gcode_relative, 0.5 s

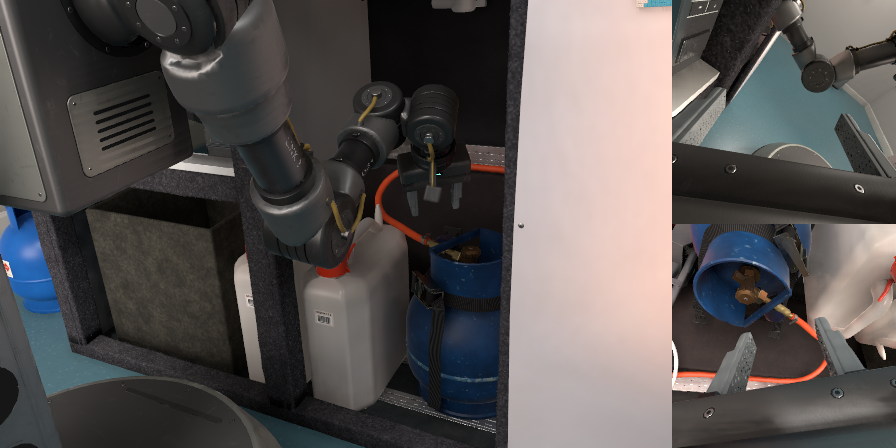R 606 -267 450, 46 16 -87, -51 85 -11, 60. L 381 147 611, 4 -98 -20, -91 -12 40, 110. Camera -369 -629 889, 79 46 -41, 47 -88 -7

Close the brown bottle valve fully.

M2
